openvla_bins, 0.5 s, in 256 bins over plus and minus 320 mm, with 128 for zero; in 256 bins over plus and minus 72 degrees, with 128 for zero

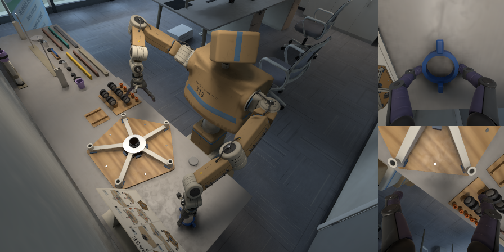R -299 -169 1255, -10 63 77, -99 -15 0, 126, tips 0 -85 140, 0 85 140. L -7 447 1007, -9 64 76, 72 -49 50, 72, tips 0 43 146, 0 -45 147. Base. Camera 1067, 9 -64 -76

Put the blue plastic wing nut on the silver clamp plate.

128 128 128 128 128 128 255 128 128 128 128 128 128 128 128 128 128 128 128 110 128 119 126 128 140 124 128 128 128
